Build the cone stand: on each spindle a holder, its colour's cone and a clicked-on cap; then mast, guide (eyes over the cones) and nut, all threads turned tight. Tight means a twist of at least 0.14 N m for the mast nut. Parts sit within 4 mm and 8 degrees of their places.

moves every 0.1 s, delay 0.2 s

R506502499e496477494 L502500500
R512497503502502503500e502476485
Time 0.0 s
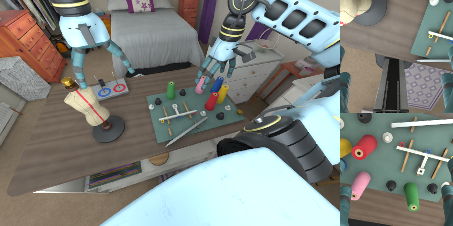C554 R539568339500600499415500447112t519434631i519566631m481566631r481434631e606536304 L453551321500600500585500552112t519566631i519434631m481434631r481566631e423511256 E469555

R520491507504504507500e508484478
R526485510506505512500e513496474
R530483512507506514500e514496469
R530482513508506514500e512496469
R529483514508506514500
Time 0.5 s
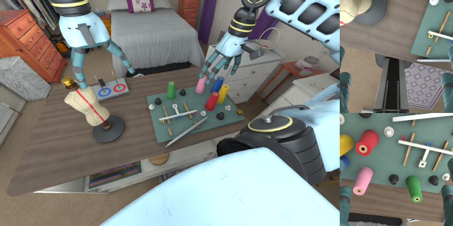C555 R544564342492600504413495450112t519434631i519566631m481566631r481434631e609534298 L453551320500600500585500552112t519566631i519434631m481434631r481566631e423511256 E469555

R523486511506504511500
R515493507504503507500
hold
hold
hold
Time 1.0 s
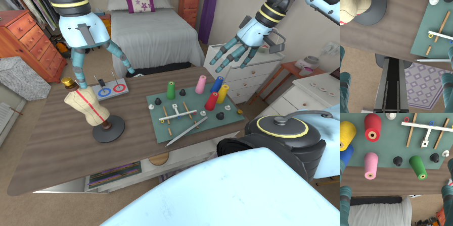C554 R552558347476596514412484455112t519434631i519566631m481566631r481434631e613532285 L452551321500600500585500552112t519566631i519434631m481434631r481566631e423511256 E469555

L502500501
hold
hold
R504503499
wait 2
R503502499
hold
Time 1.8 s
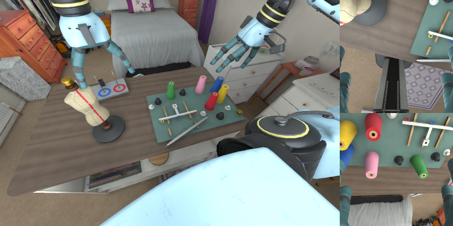C554 R552558347476596514412485456112t519434631i519566631m481566631r481434631e613532284 L452551321500600500585500552112t519566631i519434631m481434631r481566631e423511256 E469555

hold
R502501500
R502496500e499495506 L502495501e487494492
R502488500e499486506 L502486501e487485492
R503478499e499477506 L502476501e488476492
R503471499e498472507 L502469501e489471492
R503469499e498471508 L501467500e489470492
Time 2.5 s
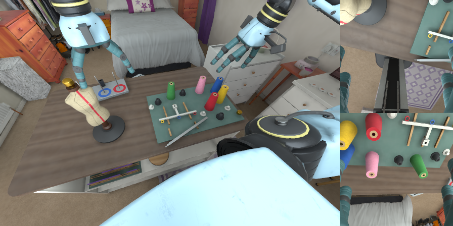C555 R553558347476596514412485456112t519434631i519566631m481566631r481434631e613532284 L453551321500600500585500552112t519566631i519434631m481434631r481566631e423511256 E469555

R502470500e498472508 L501469501e488471492
R502474500e498472506 L502472501e487472492
R502480500e499472504 L502479501e485474492
Re499480503 L502487501e484481492
hold
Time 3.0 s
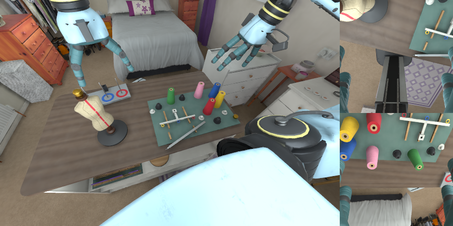C554 R553556347476596514412485456112t519434631i519566631m481566631r481434631e613533284 L452549321500600500585500552112t519566631i519434631m481434631r481566631e424511256 E469555

hold
hold
hold
B501503503
B505512513
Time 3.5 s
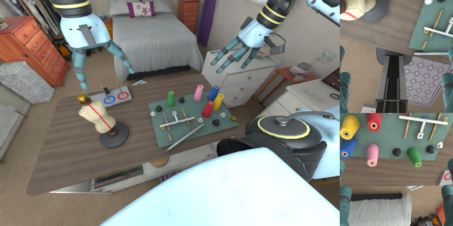C554 R553559347476596514412485456112t519434631i519566631m481566631r481434631e614533284 L453551321500600500585500552112t519566631i519434631m481434631r481566631e423511256 E469555

B510526528
B514540542
B517551553
R495499498 B520558560
B521561564
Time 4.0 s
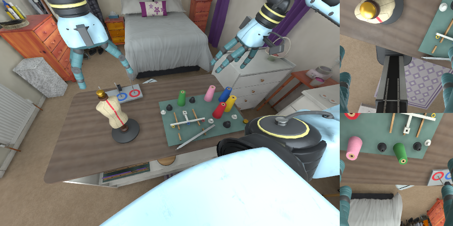C555 R551559347476596514412484456112t519434631i519566631m481566631r481434631e614533282 L451551320500600500585500552112t519566631i519434631m481434631r481566631e423511257 E469555

R506501499 B520560563
B518555558
B516546549
B513535538
B508522524
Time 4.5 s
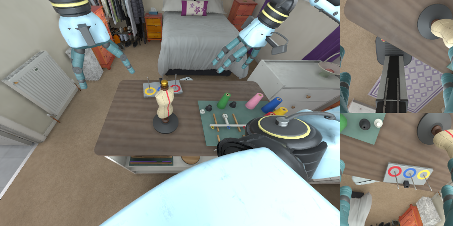C555 R553559345476596514412484456112t519434631i519566631m481566631r481434631e618532278 L453551319500600499585500552112t519566631i519434631m481434631r481566631e426510254 E469555

hold
hold
R510505502
L505502504
hold
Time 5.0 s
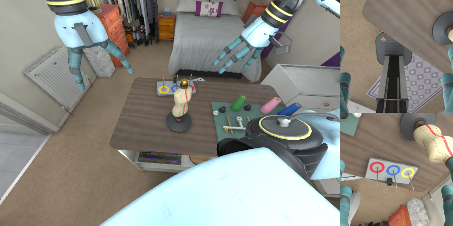C555 R553557344476596515412485456112t519434631i519566631m481566631r481434631e614532278 L453550318500600500585500552112t519566631i519434631m481434631r481566631e421509251 E469555

hold
hold
hold
hold
hold
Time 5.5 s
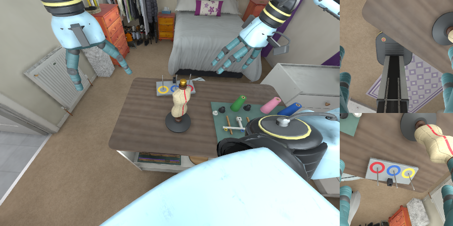C555 R552558343476596514412485456112t519434631i519566631m481566631r481434631e614532278 L452551317501600500585499552112t519566631i519434631m481434631r481566631e420509250 E469555

hold
R501501499
R501501498
E488494
E462480
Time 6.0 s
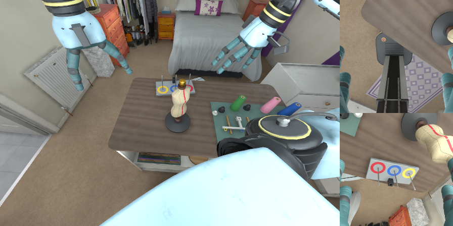C555 R552558343476596514412484456112t519434631i519566631m481566631r481434631e613532278 L451550317500600500585500552112t519566631i519434631m481434631r481566631e419509250 E469555

E429463
E405450
E400448
E418457
hold
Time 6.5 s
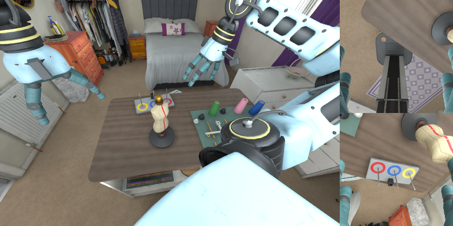C547 R520561352473596507427484433112t519434631i519566631m481566631r481434631e596535305 L430553300500600500568500573112t519566631i519434631m481434631r481566631e417512226 E453546

hold
hold
hold
hold
hold
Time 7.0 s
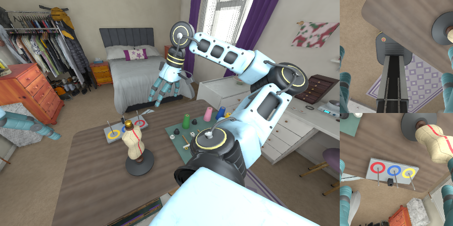C540 R491563353472596501444484419112t519434631i519566631m481566631r481434631e576537325 L416556282500600500550500587112t519566631i519434631m481434631r481566631e420515207 E440539

hold
R508517508504488494500t500509500i500491500m500491500r500509500
R514533515508476487500t500512500i500488500m500488500r500512500
R518546522511466482500t500511500i500489500m500489500r500511500
R519549524512463480500t500511499i500490499m500490499r500510499
R519549524512462479500t500511500i500489500m500489500r500511500
R518549523512462479500t500511500i500489500m500489500r500511500
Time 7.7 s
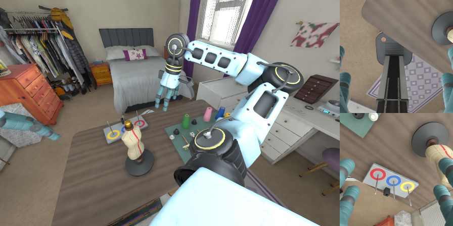C540 R495573358485599503466498406091t519447631i519554632m481554632r481446632e575537326 L416556282500600500550500587112t519566631i519434631m481434631r481566631e420515207 E440539

R517549522513462479500t500512500i500488500m500488500r500512500
R517549522513462479500t500512500i500489500m500489500r500511500
R516548522513462479500t500512500i500489500m500489500r500511500
R515548522513462479500t500505500i500489500m500489500r500511500
R514549522513462480500t500505500i500495500m500495500r500505500
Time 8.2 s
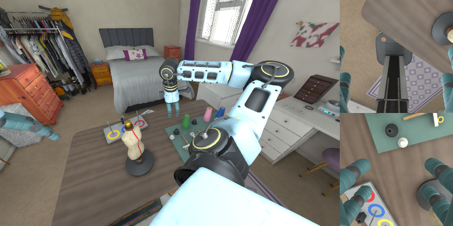C540 R501593368509598519522517404057t519465631i519538631m481538631r481462631e572537330 L416556282500600500550500587112t519566631i519434631m481434631r481566631e420515207 E440539

R514549521513462480500i500495500m500495500r500505500
R514550520513462480500t500507499i500491498m500491498r500509498
R514550519513462480500t500501500i500498500m500498500r500502500
R513550518512462480500m500499500r500501500
R512550517512463480500i500502500m500502500r500498500
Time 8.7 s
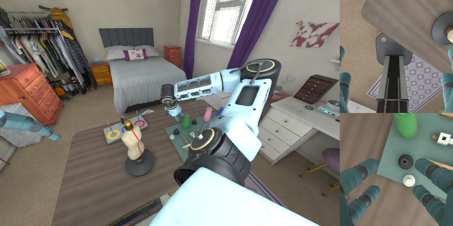C540 R507613377520588544572517433037t519474631i519527631m481527631r481473631e568536333 L416556282500600500550500587112t519566631i519434631m481434631r481566631e420515207 E440539

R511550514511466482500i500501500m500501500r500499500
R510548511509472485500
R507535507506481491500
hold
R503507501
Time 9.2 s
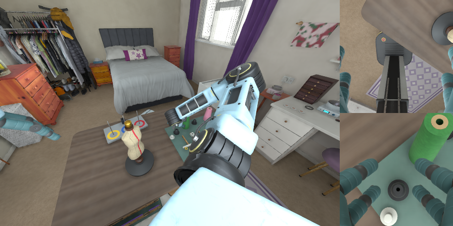C540 R511632384515575564597501476040t519472631i519528631m481528631r481472631e563540338 L416556282500600500550500587112t519566631i519434631m481434631r481566631e420515207 E440539

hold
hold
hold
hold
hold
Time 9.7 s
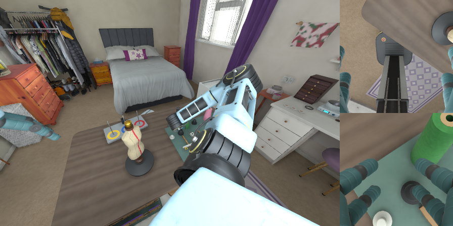C540 R511635384513573567598500482040t519472631i519528631m481528631r481472631e562542339 L416556282500600500550500587112t519566631i519434631m481434631r481566631e420515207 E440539

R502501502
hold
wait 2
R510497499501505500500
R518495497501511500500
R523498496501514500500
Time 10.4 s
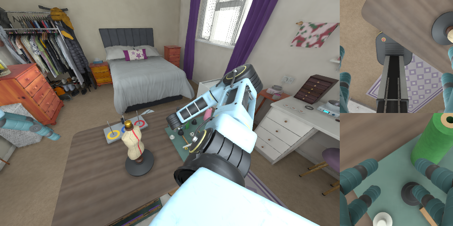C540 R511635385513573567598500481040t519472631i519528631m481528631r481472631e562542339 L416556282500600500550500587112t519566631i519434631m481434631r481566631e420515207 E440539

R522505496500513500500
R515507497500509500500
R509506499
hold
hold
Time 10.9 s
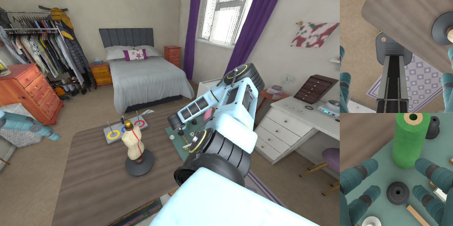C540 R518635383523573564594500466040t519472631i519528631m481528631r481472631e562541339 L416556282500600500550500587112t519566631i519434631m481434631r481566631e420515207 E440539

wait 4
R502501500
hold
hold
hold
R502512500
R502521501500500501500
R502527501
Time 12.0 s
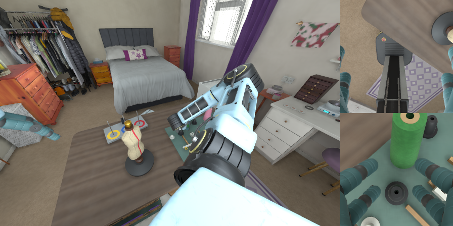C540 R518635383524573564594500465040t519472631i519528631m481528631r481472631e562541339 L416556282500600500550500587112t519566631i519434631m481434631r481566631e420515207 E440539

R502524501
R502521500
R502518500
R502512500
R501507500
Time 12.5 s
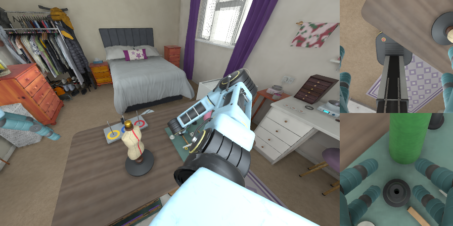C540 R519644383524573564594500465040t519472631i519528631m481528631r481472631e560548341 L416556282500600500550500587112t519566631i519434631m481434631r481566631e420515207 E440539

hold
hold
hold
Rm500492500r500508500
Rm500487499r500513499
Rm500483496r500517496
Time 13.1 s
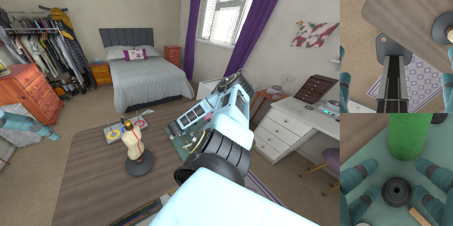C540 R518646383524573564594500465040t519472631i519528631m481528631r481472631e560550342 L416556282500600500550500587112t519566631i519434631m481434631r481566631e420515207 E440539

Rm500483495r500517495
Rm500483494r500517494
Rm500483494
hold
hold
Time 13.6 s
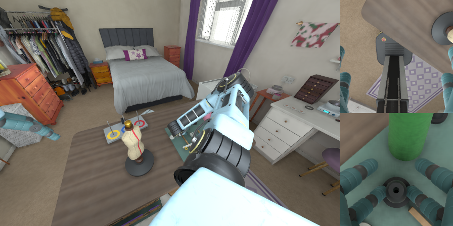C540 R518646383523573564594500465040t519472631i519528631m481519630r481481631e560550342 L416556282500600500550500587112t519566631i519434631m481434631r481566631e420515207 E440539

hold
R498478501
R492457501500499500500
R483448502500496500500
R474456502500491500500e504492496
R464469503500484500500e502506500
R457479505500479500500e499514504
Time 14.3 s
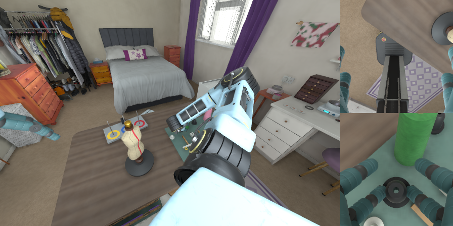C540 R516636383523573564594500466040t519472631i519528631m481518630r481481631e561543340 L416556282500600500550500587112t519566631i519434631m481434631r481566631e420515207 E440539

R449484505500476500500e492520509
R444484506500475500500e488524512
R440484505500475501500e486528513
R439483505500475501500e485533513
R439484504500475501500
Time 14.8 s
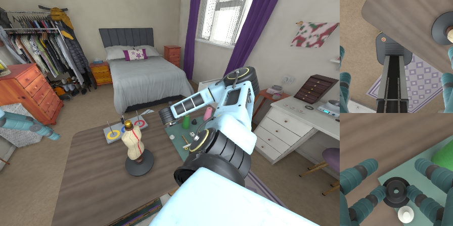C540 R496625384505573568600500494040t519472631i519528631m481518630r481481631e561545340 L416556282500600500550500587112t519566631i519434631m481434631r481566631e420515207 E440539

R439483505501474501500
R439483505501474501500
R439484505500474501500
R439483504500475501500
R439484504500475501500
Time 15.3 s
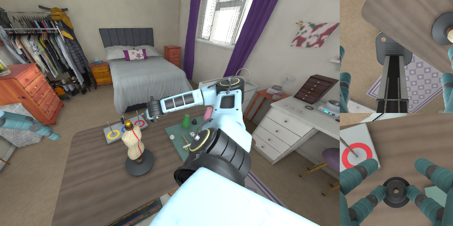C540 R469618386480573565596500529040t519472631i519528631m481518630r481481631e556555344 L416556282500600500550500587112t519566631i519434631m481434631r481566631e421515207 E440539

R439483504500475501500e457538509
R439483504500474501500e452535507
R439483504500474501500
R440486504500475501500
R449498503500479501500
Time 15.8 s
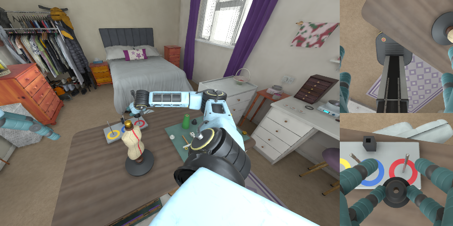C540 R443610388459574553579500561040t519472631i519528631m481518630r481481631e544568348 L416556282500600500550500587112t519566631i519434631m481434631r481566631e421515207 E440539

R462509502501484501500
R479514501501490501500
R492510500
hold
R502502500
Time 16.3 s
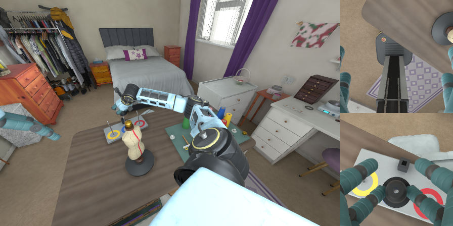C540 R422609389445574540559500581040t519472631i519528631m481518630r481481631e530576348 L416556282500600500550500587112t519566631i519434631m481434631r481566631e421515207 E440539

hold
hold
R502502501
R503504501500500501500
R503507501
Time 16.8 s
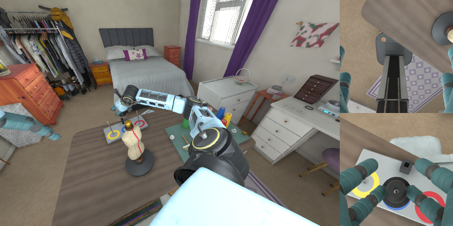C540 R421610389444573539558500582040t519472631i519528631m481518630r481481631e529577348 L416556282500600500550500587112t519566631i519434631m481434631r481566631e421515207 E440539

R503508501
R502508500499500501500
R502508500
R502508500
R503508500
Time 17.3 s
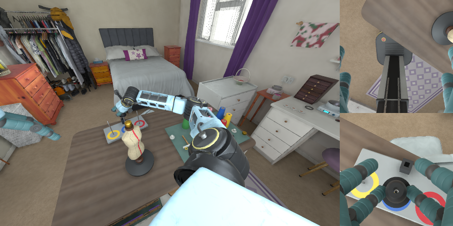C540 R421612389444573539558501582040t519472631i519528631m481518630r481481631e529577348 L416556282500600500550500587112t519566631i519434631m481434631r481566631e421515207 E440539

R503507500
R503505500
hold
hold
hold
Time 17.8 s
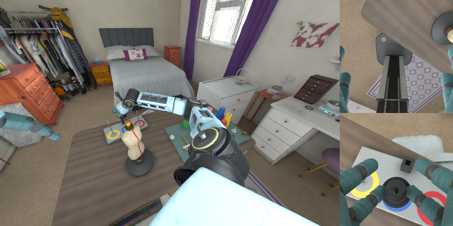C540 R421615389443573539558501582040t519472631i519528631m481518630r481481631e530578348 L416556282500600500550500587112t519566631i519434631m481434631r481566631e421515207 E440539

hold
hold
hold
R503500501
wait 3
R503518500
R503536500
R502551500
R502554500
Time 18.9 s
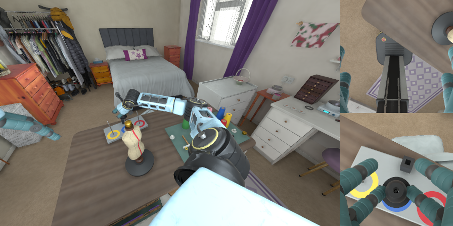C540 R421617389443573539558501582040t519472631i519528631m481518630r481481631e530578348 L416556282500600500550500587112t519566631i519434631m481434631r481566631e421515207 E440539

R502552500
R503548500
R503539500
R503528500
R503516500
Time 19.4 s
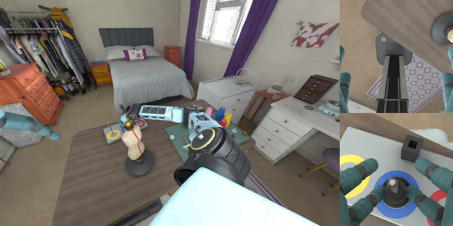C540 R421638389443573539558502582040t519472631i519528631m481518630r481481631e528585345 L416556282500600500550500587112t519566631i519434631m481434631r481566631e421515207 E440539

hold
hold
hold
Rm500504500r500496500
Rm500511500r500488500
Rm500510499r500489499
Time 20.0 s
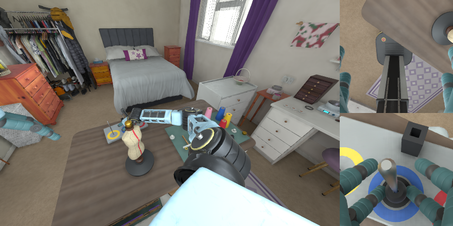C540 R421643389443573539558501582040t519472631i519528631m481518630r481481631e527588344 L416556282500600500550500587112t519566631i519434631m481434631r481566631e421515207 E440539

R502501500m500511499r500488499
Rm500506500r500496500
Rm500502501r500500501
hold
Rm500499501
Rr500501500
hold
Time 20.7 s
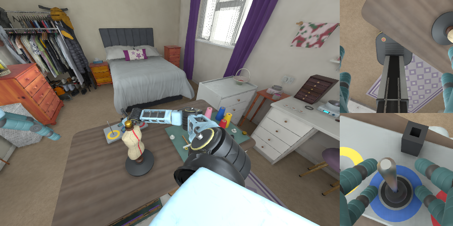C540 R421644389443573539558501582040t519472631i519528631m481530631r481469631e527588344 L416556282500600500550500587112t519566631i519434631m481434631r481566631e421515207 E440539

hold
R502477500m500498500r500502500
R502454500
R502434500
R503430500
R503428501
R502429501
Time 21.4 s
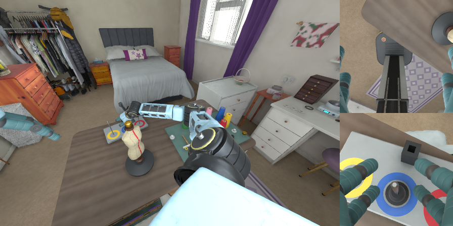C540 R421629389443573539558501582040t519472631i519528631m481529631r481471631e529584345 L416556282500600500550500587112t519566631i519434631m481434631r481566631e421515207 E440539

R502428501
R501430500
R499435499497501503500
R495444498493503506500
R494460498484507513500
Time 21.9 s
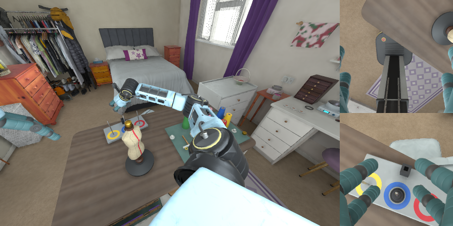C540 R421599389443573539558501582040t519472631i519528631m481529631r481471631e529575349 L416556282500600500550500587112t519566631i519434631m481434631r481566631e421515207 E440539

R494478500476510520500
R496492501471512525500
R496500501469513528500
R496504500469514528500
R494507498468514528500
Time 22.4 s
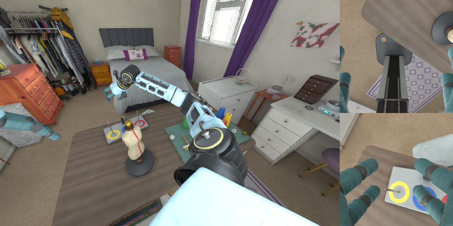C540 R418586388431567526562537569040t519472631i519528631m481528631r481471631e527573349 L416556282500600500550500587112t519566631i519434631m481434631r481566631e421515207 E440539

R493510496468513527500
R492512495469513527500
R492514495469513527500 L502501500
R491515495469514527500
R491516494469514527500
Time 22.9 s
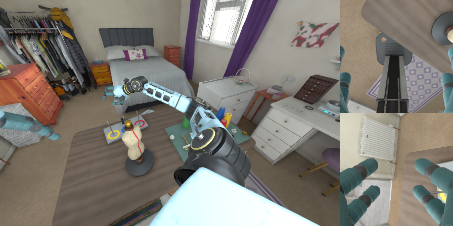C540 R413588386412545516548582530040t519472631i519528631m481528631r481471631e532579347 L416556282500600500550500587112t519566631i519434631m481434631r481566631e421515207 E440539

R491516493469514528500
R493516494469513528500
R497517496468513528500
R509517505469514527500
R523516515469515527500
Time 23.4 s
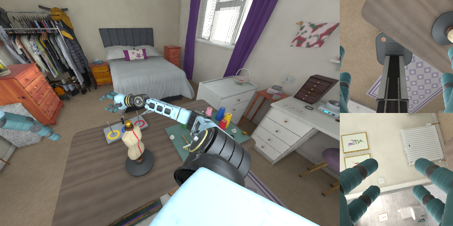C540 R408593384403516520513597481040t519472631i519528631m481528631r481471631e534590342 L416556282500600500550500587112t519566631i519434631m481434631r481566631e421515207 E440539

R538515525470516527500
R549515532470516527500
R554516536470516527500
R555515537470516527500
R553515536470517527500
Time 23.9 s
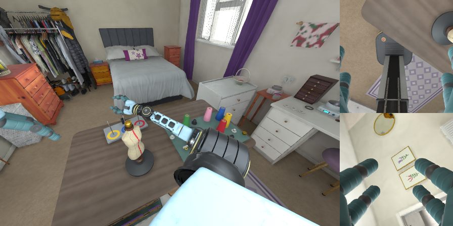C540 R420599392408492539470576443040t519472631i519528631m481528631r481471631e535607328 L416556282500600500550500587112t519566631i519434631m481434631r481566631e421515207 E440539

R552513535469517527500
R551511534469517528500
R550509535470516528500
R549507535470516528500
R549506535470516527500
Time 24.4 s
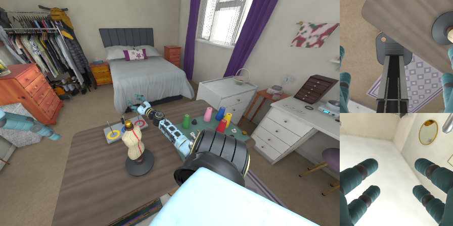C540 R442604407426483565433527431040t519472631i519528631m481528631r481471631e533618313 L416556282500600500550500587112t519566631i519434631m481434631r481566631e421515207 E440539

R549505535470516527500
R549503534470516527500
R552503526472517528500
R556502516474517528500
R561503504477518528500
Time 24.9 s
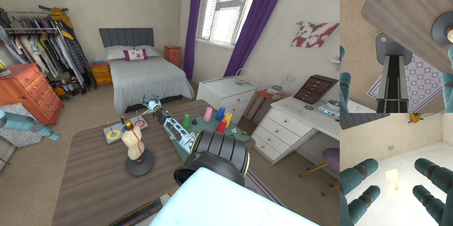C540 R462607422449491585420470449040t519472631i519528631m481528631r481471631e538617313 L416556282500600500550500587112t519566631i519434631m481434631r481566631e421515207 E440539

R564502495479518528500e511506480
R565502491480519528500e508508476
R567501490481520528500
R567501491481520528500
R567500491481519528500
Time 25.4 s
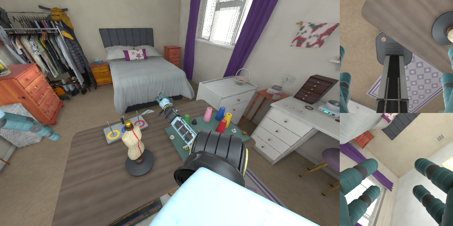C540 R488608423473506596432428486040t519472631i519528631m481528631r481471631e547617308 L416556282500600500550500587112t519566631i519434631m481434631r481566631e420515207 E440539

R568500492481519528500
R565500492482518526500
R547500495488514519500
R526500498
R509500500498503503500
